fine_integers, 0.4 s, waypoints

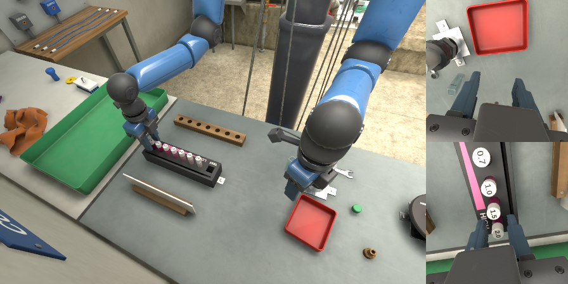R 495 -282 83, 0 0 -100, 100 8 0, 31. L 459 183 141, 0 0 -100, 92 -39 0, 50. Base. Camera 732 153 624, -48 -37 -79, -51 86 -9
49524,-28153,8305,-21303,-23067,-36,3150,45852,18329,14053,-26124,-17392,6,5040,0,0,0

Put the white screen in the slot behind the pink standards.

51667,-26171,13553,-21277,-23088,-7,3150,45809,18331,14038,-26174,-17386,-17,5040,-3,-10,0
